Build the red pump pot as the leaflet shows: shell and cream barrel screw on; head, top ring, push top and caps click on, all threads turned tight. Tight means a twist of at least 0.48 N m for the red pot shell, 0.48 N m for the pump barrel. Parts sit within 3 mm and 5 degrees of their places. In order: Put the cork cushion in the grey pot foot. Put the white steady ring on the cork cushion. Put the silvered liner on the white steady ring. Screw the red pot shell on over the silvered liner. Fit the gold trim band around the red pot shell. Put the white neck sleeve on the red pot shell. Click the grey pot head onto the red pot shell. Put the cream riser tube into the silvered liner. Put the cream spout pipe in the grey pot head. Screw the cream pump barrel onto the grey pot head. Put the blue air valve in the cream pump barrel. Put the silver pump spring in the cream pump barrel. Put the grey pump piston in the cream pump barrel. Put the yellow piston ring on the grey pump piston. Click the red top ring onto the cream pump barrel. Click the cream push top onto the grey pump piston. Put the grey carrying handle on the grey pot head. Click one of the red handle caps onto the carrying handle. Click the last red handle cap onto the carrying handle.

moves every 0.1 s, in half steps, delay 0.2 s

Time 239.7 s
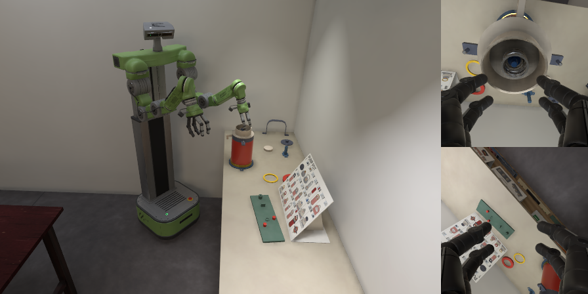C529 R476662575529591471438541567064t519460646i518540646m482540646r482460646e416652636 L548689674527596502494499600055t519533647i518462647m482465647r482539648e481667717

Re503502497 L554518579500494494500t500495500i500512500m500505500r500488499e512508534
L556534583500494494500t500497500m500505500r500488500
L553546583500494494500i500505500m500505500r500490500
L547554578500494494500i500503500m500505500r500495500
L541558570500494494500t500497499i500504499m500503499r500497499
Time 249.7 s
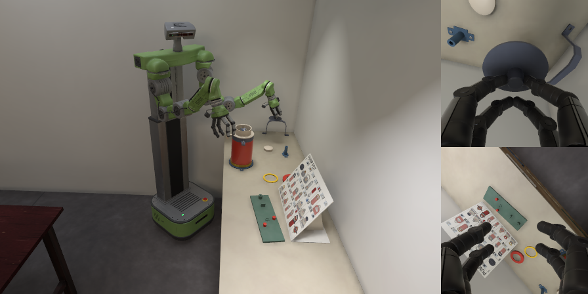C529 R509661574529591471437541567064t519460646i518540646m482540646r482460646e448652635 L614706746541591510477500597019t519518647i518484646m482493646r482504647e520685744

L499498501
hold
B503498500
B507493500
B511487500
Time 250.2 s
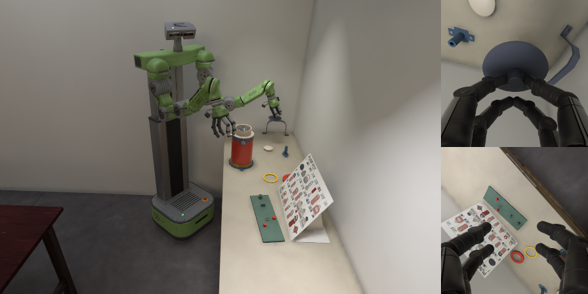C529 R509661574529591471437541567064t519460646i518540646m482540646r482460646e448652634 L614706746540591510477500597019t519518647i518484646m482493646r482504647e521685744

B515481500
B520476500
B525471500
B529467500
B532462500
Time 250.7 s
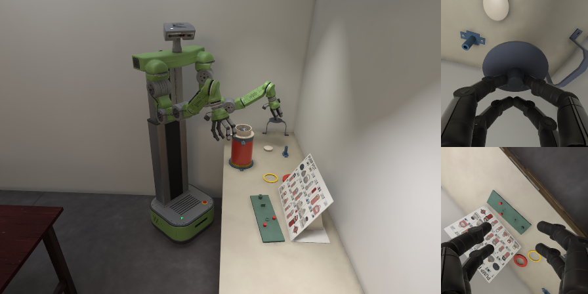C529 R508661560529591471437541567064t519460646i518540646m482540646r482460646e448653621 L614706733540591510477499597019t519518647i518484646m482493646r482504647e520684730

B535458500
B539454500
B541452500
B543449500
B545446500
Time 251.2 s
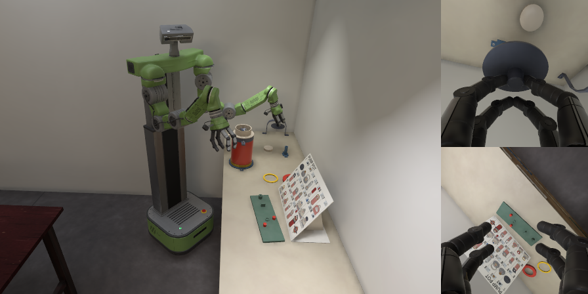C529 R507661531529591471437541567064t519460646i518540646m482540646r482460646e447653591 L613706704540591510477500597019t519518647i518484646m482493646r482504647e519684701

B548444500
B549443499
B549442499
B549442500
B549442500
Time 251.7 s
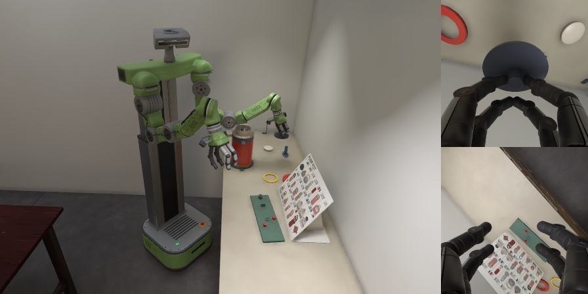C529 R506662493529591471438540567064t519460646i518540646m482540646r482460646e445652554 L611706665540591510477499597019t519518647i518484646m482493646r482504647e517684663

B548444500
B547445500
B545447500
B543449500
R497498503 B541452500
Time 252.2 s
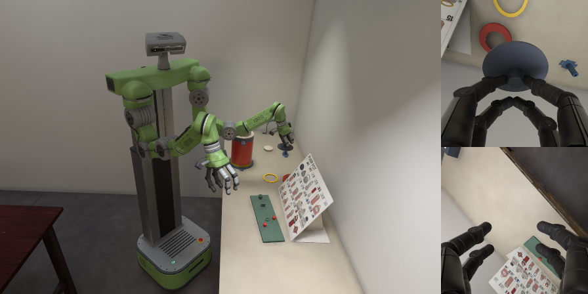C529 R504662454529591471438540567064t519460646i518540646m482540646r482460646e444652515 L610706627540591510477499597019t519518647i518484646m482493646r482504647e516685624

B538456500
B534459500
B531463500
B527468500
B523473500
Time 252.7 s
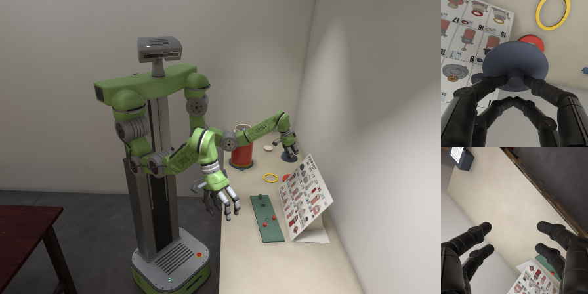C529 R503662424529591472438540567064t519460646i518540646m482540646r482460646e442653486 L608706597540591510477499597019t519518647i518484646m482493646r482504647e514685595

B519478500
B515483500
B510489500
B505494500
hold
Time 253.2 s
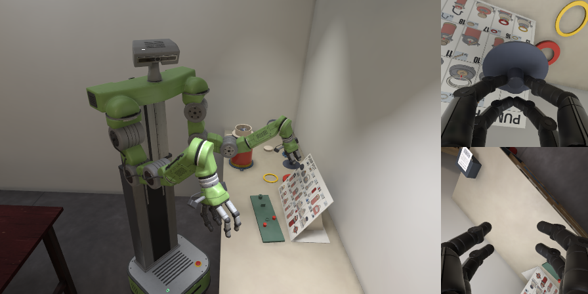C529 R502662410529591472438540567064t519460646i518540646m482540646r482460646e442652472 L608706582540591510477499597019t519518647i518484646m482493646r482504647e514685581

hold
hold
hold
hold
Lt500490496i500513496
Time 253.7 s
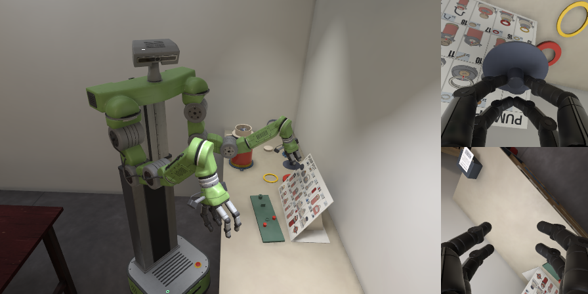C529 R502661411529591471438541567064t519460646i518540646m482540646r482460646e442652471 L608706583540591510477500597019t519518647i518484646m482493646r482504647e514685580

hold
hold
hold
hold
L489492520500498500500
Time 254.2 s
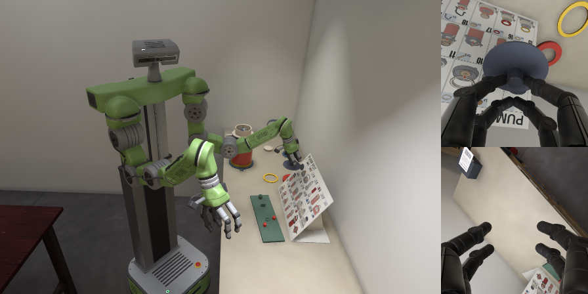C529 R502662410529591471438541567064t519460646i518540646m482540646r482460646e442653471 L608706582540591510477499597018t519518646i518483647m482493646r482504647e514685580

L480484542500496500500
L468474569500494500500
L460470586500492500500
L457466597500490500500
L456466599500490500500
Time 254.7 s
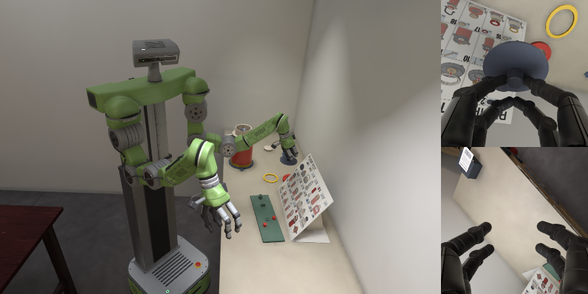C529 R502662410529591471437540567064t519460646i518540646m482540646r482460646e442652471 L603702595540591511473500596018t519518646i518483647m482493646r482504647e511684585

L456464602501490501500
L455466600501490501500
L455466600501490501500
L453468599500490500500
L450470599501490501500
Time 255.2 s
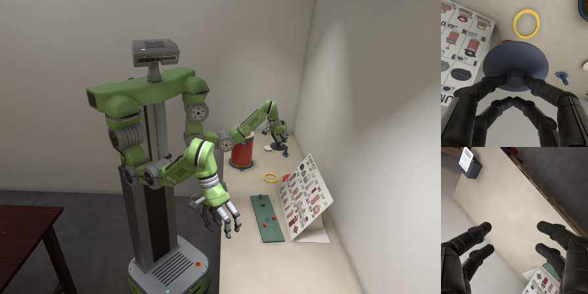C529 R502662410529591471438540567064t519460646i518540646m482540646r482460646e442652471 L592694621539591515465500594018t519518646i518483647m482493646r482504647e507681594

L446472595501490501500
L440476592500490500500
L433482591500490500500
Re501502499 L426488587501490501500e469488523
L422494583501488501500
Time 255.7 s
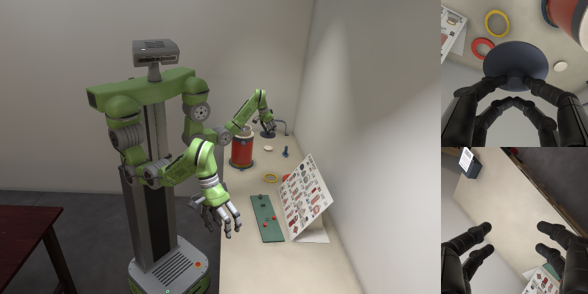C529 R502662410529591471438541567064t519460646i518540646m482540646r482460646e442652471 L578687646538591518457500590018t519518646i518483647m482493646r482504647e503678603

L419498577501488501500t500492497i500514494
L414498573501490501500
L413498569501490501500
L417498562500490500500
L433498547500492500500
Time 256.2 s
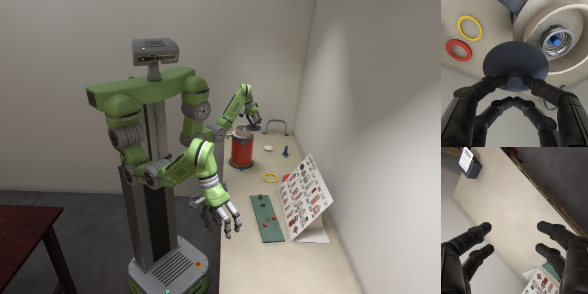C529 R502662410529591471437540567064t519460646i518540646m482540646r482460646e442653471 L557687667535591522449499586018t519518646i518484647m482493646r482504647e494677608

L453498532501494501500
L475500515
hold
hold
hold
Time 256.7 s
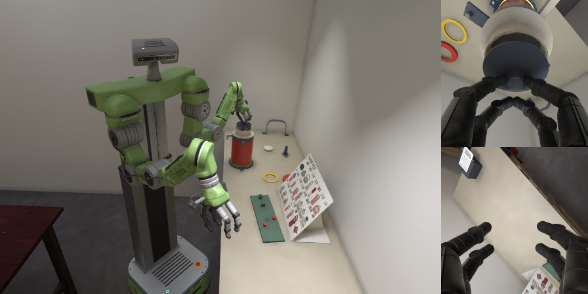C529 R502662410529591471438541567064t519460646i518540646m482540646r482460646e442653471 L547687674534591523445499584018t519518646i518484647m482493646r482504647e490677610

hold
hold
L494510503499500499500
L494520503496500499500
L494522503
L496518502
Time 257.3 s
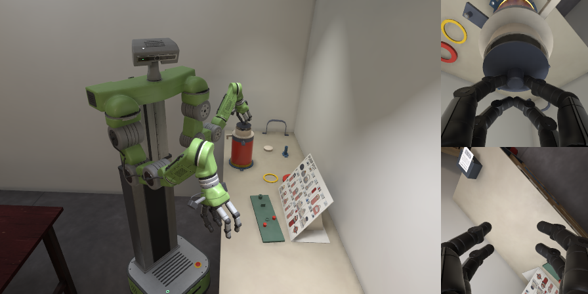C529 R502662410529591471438541567064t519460646i518540646m482540646r482460646e442653471 L546689674534591522445500584018t519518646i518484647m482493646r482504647e490678610

L497518500
L497516500
L497514500
L497512500
hold
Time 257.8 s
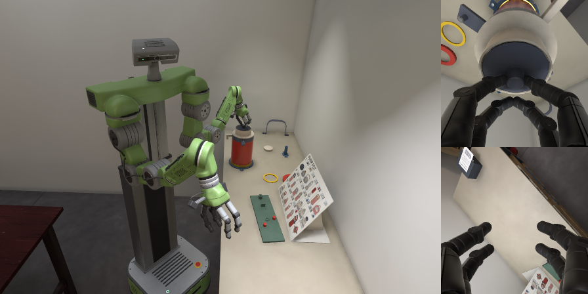C529 R502662410529591471438541567064t519460646i518540646m482540646r482460646e442653471 L546694675534591522445501584018t519518646i518484647m482493646r482504647e489681609

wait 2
Lt500493498i500510497m500510496r500490495
Lt500498499i500503499m500503499r500496499
Lt500501500i500499500m500499500r500501500
L497500500t500501500i500499500m500499500r500501500
Lt500502500i500498500m500498500r500502500
Lt500502500i500498500m500498500r500502500
Lt500506500i500494500m500493500r500507500
Lt500506500m500487500r500513500
Lt500503500i500497500r500515500
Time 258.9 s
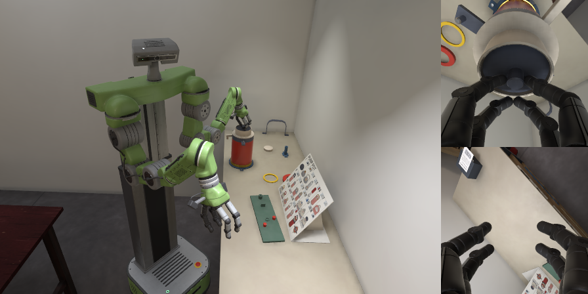C529 R502662410529591471438541567064t519460646i518540646m482540646r482460646e442653471 L546695675534591522445501584024t519521646i518481647m482490647r482507647e489682609

Lt500499500
Lt500497500
hold
hold
L497478500
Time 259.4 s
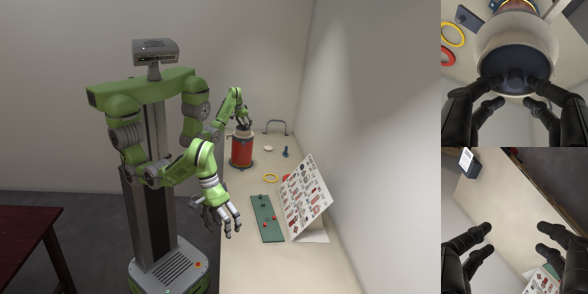C529 R502662410529591471438541567064t519460646i518540646m482540646r482460646e442653471 L546695675534591522445501584031t519523646i518477647m482478647r482522647e489682609

L497460500
L497452500
L497460500
L497474500
hold
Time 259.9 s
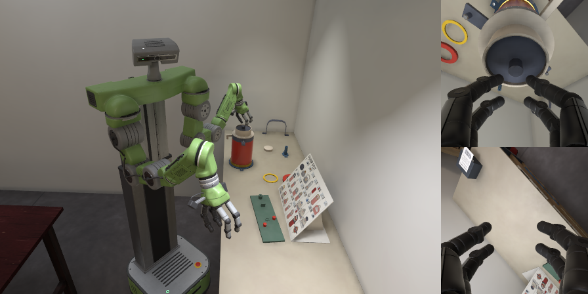C529 R502662410529591471438541567064t519460646i518540646m482540646r482460646e442653471 L546687675534591522445501584030t519523646i518477647m482477647r482523647e490677611

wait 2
Lt500503501i500498501m500497501r500503501
Lt500515504i500486503m500485503r500515503
Lt500530505i500467504m500467504r500533504
Lt500543500i500456500m500456500r500544500
Lt500534497i500462496m500462496r500538496
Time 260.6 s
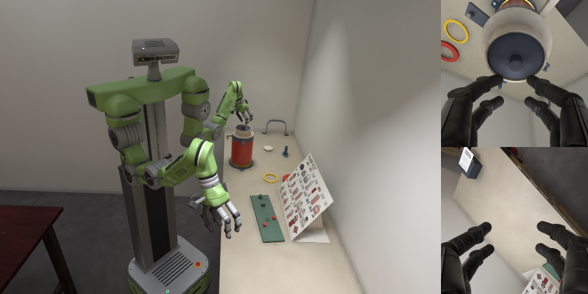C529 R502662410529591471438541567064t519460646i518540646m482540646r482460646e442653471 L546686675534591522445501584045t519531649i518470649m482470649r482530649e490676611

Lt500523495m500477495
Li500490497m500490497
hold
hold
hold
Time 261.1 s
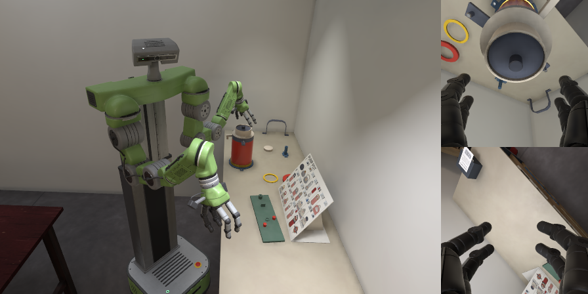C529 R502662410529591471438541567064t519460646i518540646m482540646r482460646e442653471 L546686675534591522445501584126t519574647i518427647m482427647r482573647e490676611

L511484488499500501500t500489500i500506500m500506500r500494500
L528470477496502504500t500487500i500511500m500512500r500489500
L551460458495506509500t500488500i500511500m500512500r500488500
L566460445492506512500t500492500i500511500m500511500r500489500
L576472434492506514500t500494500i500511500m500511500r500489500
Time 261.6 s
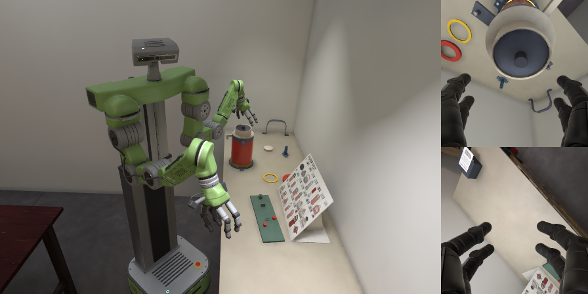C529 R502662410529591471438541567064t519460646i518540646m482540646r482460646e442653471 L550682671532592520446501584113t519563647i518434647m482435647r482565647e494671611

L576492429492508514500t500495500i500511500m500512500r500489500
L567524429490508513500t500495500i500511500m500511500r500489500
L558552433492506512500t500494500i500511500m500511498r500489498
L545574441493506510500t500493500i500511496m500512493r500488494
L535584448496504507500t500492500i500511491m500512489r500488489e515546478
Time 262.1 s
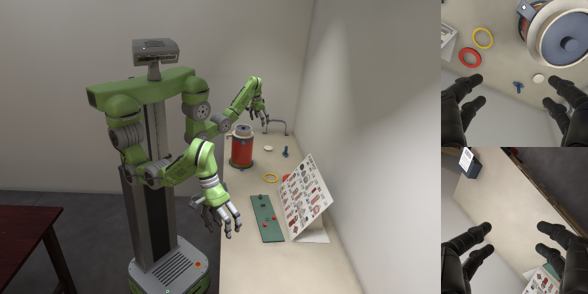C529 R503662410529591471437541567064t519460646i518540646m482540646r482460646e442653471 L569682653521597511451500587089t519554647i518450647m482451647r482549647e505664607

Re501500499 L528592453496504507500t500492498i500512485m500512486r500487486e507550479
L524596454494504506500t500491494i500511487m500511490r500489489
L523598456496504504500t500491491i500511492m500510494r500490494
L523598458497504506500t500491488i500510497m500510498r500491498
L523598458497504506500t500489489i500506499m500506499r500494499
